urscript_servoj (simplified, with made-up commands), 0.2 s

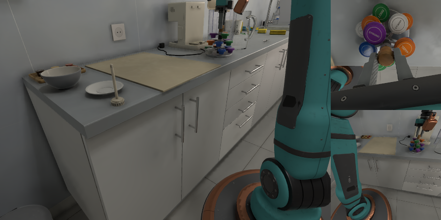R joints 47 9 85 0 86 125, 532 -509 999, 0 0 -100, 13 -99 0, 28. Camera 109 511 1085, 55 -69 -47, -79 -61 -3
servoj([0.8247, 0.1620, 1.4791, 0.0032, 1.4992, 2.1820])
rq_move(189)

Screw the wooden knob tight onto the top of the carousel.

servoj([0.8249, 0.1627, 1.4775, 0.0006, 1.4978, 2.4116])
rq_move(198)
